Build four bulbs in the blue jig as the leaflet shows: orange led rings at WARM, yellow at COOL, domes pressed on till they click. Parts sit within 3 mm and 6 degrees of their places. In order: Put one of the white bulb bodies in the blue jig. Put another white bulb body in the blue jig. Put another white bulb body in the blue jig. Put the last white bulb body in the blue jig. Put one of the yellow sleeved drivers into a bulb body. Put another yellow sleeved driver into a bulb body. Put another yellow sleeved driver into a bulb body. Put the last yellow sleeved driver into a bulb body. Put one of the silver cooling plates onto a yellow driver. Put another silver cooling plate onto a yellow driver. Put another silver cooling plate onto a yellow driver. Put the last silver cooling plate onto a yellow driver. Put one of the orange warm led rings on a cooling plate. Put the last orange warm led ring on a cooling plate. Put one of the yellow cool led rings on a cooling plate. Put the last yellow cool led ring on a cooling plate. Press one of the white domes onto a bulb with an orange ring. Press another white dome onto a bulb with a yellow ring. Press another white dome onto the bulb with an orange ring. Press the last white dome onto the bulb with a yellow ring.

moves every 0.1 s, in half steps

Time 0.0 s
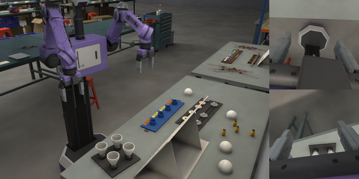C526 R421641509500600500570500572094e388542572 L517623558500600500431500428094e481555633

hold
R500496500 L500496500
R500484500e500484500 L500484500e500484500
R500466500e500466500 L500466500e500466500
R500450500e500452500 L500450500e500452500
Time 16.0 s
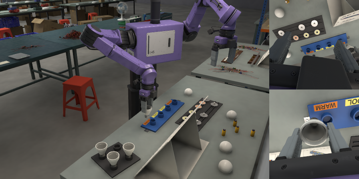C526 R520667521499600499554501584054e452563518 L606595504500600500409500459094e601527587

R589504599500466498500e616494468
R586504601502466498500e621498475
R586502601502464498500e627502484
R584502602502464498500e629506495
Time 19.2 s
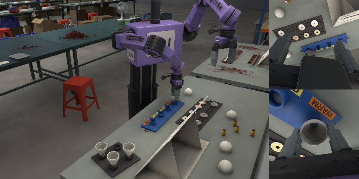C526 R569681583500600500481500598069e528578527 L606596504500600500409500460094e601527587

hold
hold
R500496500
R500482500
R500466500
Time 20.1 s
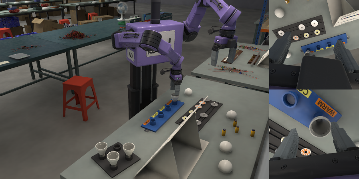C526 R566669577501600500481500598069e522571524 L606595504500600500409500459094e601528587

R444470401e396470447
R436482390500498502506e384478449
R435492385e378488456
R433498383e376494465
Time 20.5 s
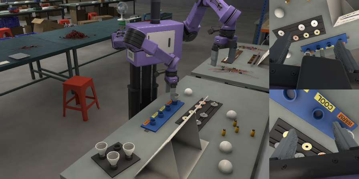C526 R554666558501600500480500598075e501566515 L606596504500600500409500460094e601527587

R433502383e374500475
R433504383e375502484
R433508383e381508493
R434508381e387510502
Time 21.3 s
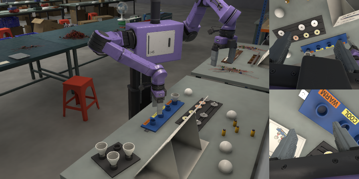C526 R532668518501600500480500598075e460569514 L606596504500600500409500460094e601527587

R431506385e431518521
R431504385
R431504385
R431502385
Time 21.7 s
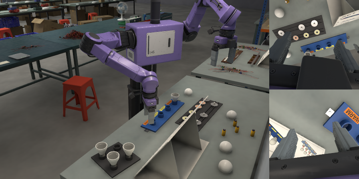C526 R518668495501600500480500598075e449572517 L606595504500600500409500460094e601527587

R433500385
R433500385e485518505
R433500385e494518501
R433500385e503522494
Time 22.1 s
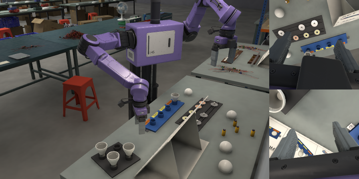C526 R505669474500600500480500598075e445575519 L606596504500600500409500460094e601528587

R437500388
R441500395
R453500417
R469500441
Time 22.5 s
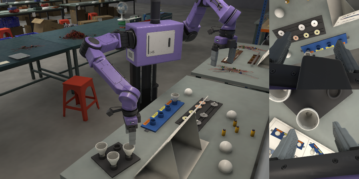C526 R495669456500600501480500598075e448578517 L606596504500600500409500460094e601527587

R484500468
hold
R498498498500502500500
hold
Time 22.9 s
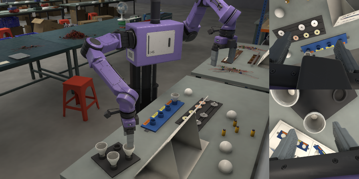C526 R493669454500600500480500598075e449579516 L606595504500600500409500460094e601527587

hold
R502518502498500502497
R502536502498500502497
R502554502
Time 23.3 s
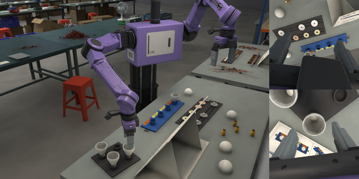C526 R493673454500600500480500598072e450580516 L606595504500600500409500460094e601527587

R500556500
R500548500
R500534500
R500518500
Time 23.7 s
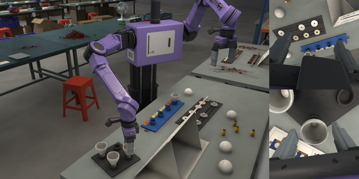C526 R493681454500600500481500598072e453583514 L606596504500600500409500460094e601527587

hold
hold
hold
R500500502500500500477
Re496504499
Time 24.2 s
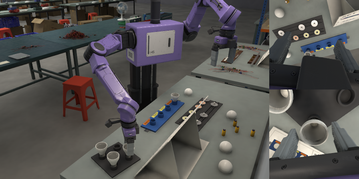C526 R493681454500600499480500598057e453584514 L606596504500600500409500460094e601527587

hold
R500500500
hold
hold
R500484500
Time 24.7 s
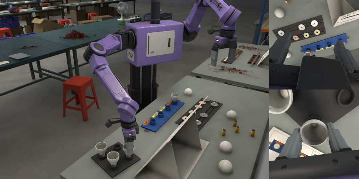C526 R493681454500600500480500598054e453584514 L606595504500600500409500460094e601528587

R502464502
R504444509
R512436521
R527440548e468472516
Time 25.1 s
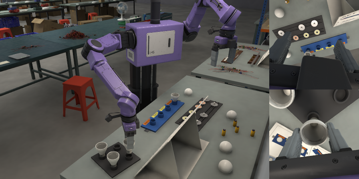C526 R494673455500600499481501598054e450580516 L606596504500600500409500460094e601528587

R542450578502498500500
R554464600
R560476612
R562486618
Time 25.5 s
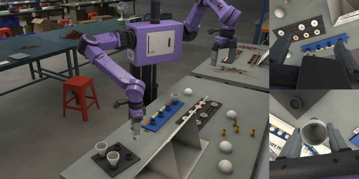C526 R503666471500600499480501598054e444575519 L606596504500600500409500459094e601527587

R564494621e497486504
R564498621e504490499
R564500621502498498500
R562500618
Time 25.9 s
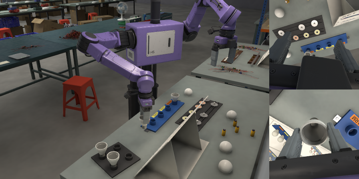C526 R515665492500600499480501598054e445572519 L606596504500600500409500459094e601527587

R562502620
R562502620e549484481
R562500620e559486479
R562500620500498500500e572488477
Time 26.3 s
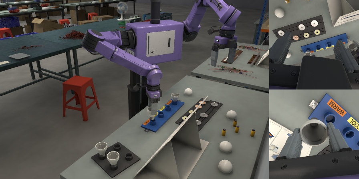C526 R526665514500600500479500598054e453569516 L606596504500600500409500460094e601528587

R562502620e586486476
R564504619e600488479
R566506619e611492483
R566506619502500498500e620498491
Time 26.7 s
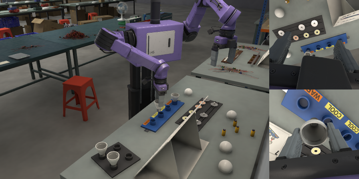C526 R536665533500600499478501598054e471566512 L606596504500600500409500460094e601528587

R567508615e625502498
R565508613e625506506
R563508604e619510515
R553506584e596512519
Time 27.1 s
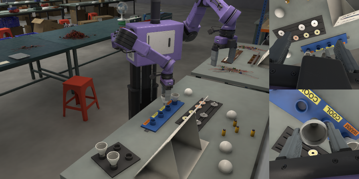C526 R548667553500600500478500598054e494567513 L606595504500600500409500459094e601527587

R537506560
R520504532
hold
hold
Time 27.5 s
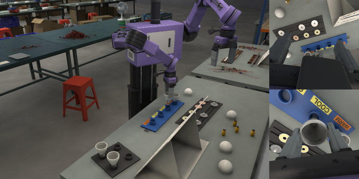C526 R555668564500600500478500598054e503568515 L606596504500600500409500460094e601528587

hold
hold
R502514500
R502530500
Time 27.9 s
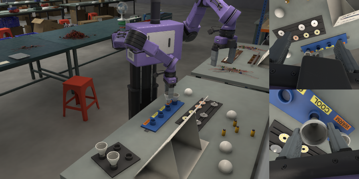C526 R555668563500600500478500598054e503568515 L606595504500600500409500460094e601528587

R502542500
R500542500
R500538502e509530498
R500532500
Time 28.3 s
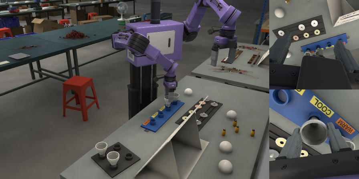C526 R555676563500600500478500598054e506573515 L606596504500600500409500459094e601528587

R500528500
R500522500
R500514502
hold
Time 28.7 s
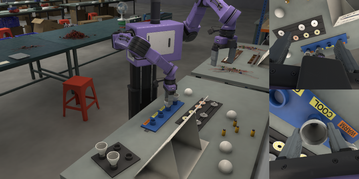C526 R555680563500600500478500598054e507577515 L606596504500600500409500459094e601528587

R500502500
hold
hold
R500500500500500500515
hold
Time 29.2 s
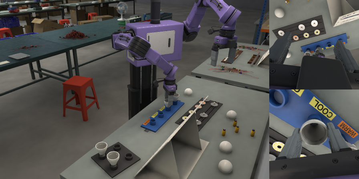C526 R555681563500600500478500598062e507577515 L606596504500600500409500459094e601528587

hold
hold
R500490500
R500476500
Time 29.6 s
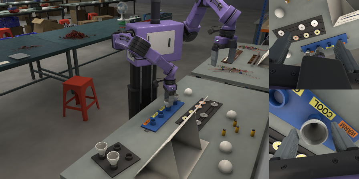C526 R555680563500600500478500598069e507576515 L606596504500600500409500460094e601528587

R496458497
R492444490e469462494
R481442474
R463450448
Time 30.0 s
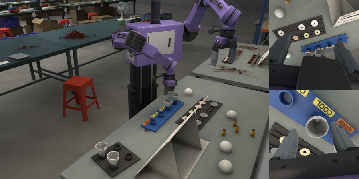C526 R554671562500600500478500598069e502570514 L606596504500600500409500459094e601528587

R448464424e396472481
R435480408e379484484
R426494398500500502506e373496491
R422502397e370502499
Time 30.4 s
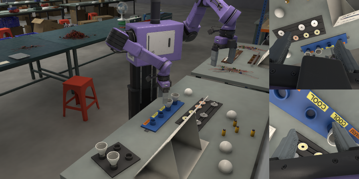C526 R543667546501600500478500598073e481566511 L606596504500600500409500460094e601527587

R422506397e374508508
R420508397e380510517
R418508396e385514526
R418506398e389516533
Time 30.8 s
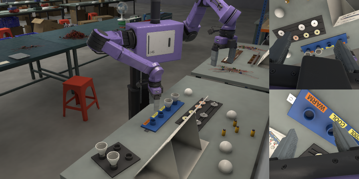C526 R527668526500600500478500598075e458568514 L606596504500600500409500460094e601527587

R416504400500502502500
R413502401
R413500403
R413498403e424524544
